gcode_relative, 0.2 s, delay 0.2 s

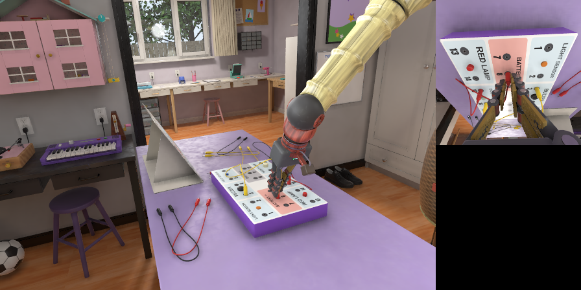R 730 -20 85, 10 -40 -91, 97 24 0, 10. Base. Camera 963 677 490, -8 -94 -34, -99 11 -6

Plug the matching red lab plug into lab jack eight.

G91 G1 X0.1 Y0.6 Z0.1 A0.1 B0.3 C0.0 S20.6
